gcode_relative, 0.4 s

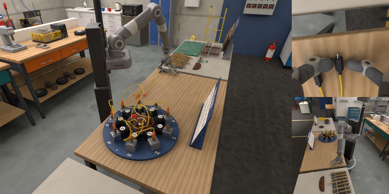R 541 248 844, 2 -2 -100, 73 -69 3, 24, tips 0 -25 157, 30 125 157, 0 22 160, -30 125 156. Base. Camera 65 -1372 1644, 13 82 -56, 99 -16 0

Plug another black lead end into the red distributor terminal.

G91 G1 X0.0 Y0.0 Z0.0 A0.0 B0.0 C0.0 S12.5
M100 (thumb) 0.0 5.9 -0.3
M100 (middle) 0.0 -6.9 -0.1
